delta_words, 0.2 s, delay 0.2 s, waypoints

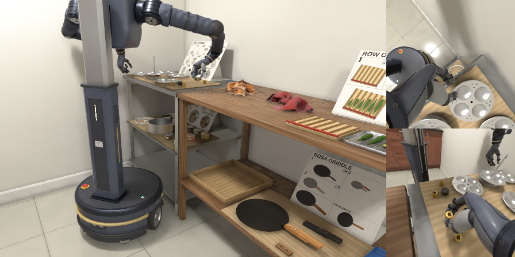R 36 265 1756, -7 91 -42, -99 0 17, 12, tips 15 33 123, 23 60 125, 6 60 124, -10 40 63, -21 40 57. L -468 253 2064, 58 61 54, 60 -77 22, 23, tips 15 -28 124, 24 -66 126, 7 -66 125, -10 -40 66, -21 -40 60. Base. Camera 1168, 1 33 95, 100 -2 0

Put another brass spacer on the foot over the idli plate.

R left 67 up 51 away 57 cw 12 close 12t502516495i498490496m500493497r500500496l500500497 L right 0 open 1t500500500r500500499l500500499 B501500500
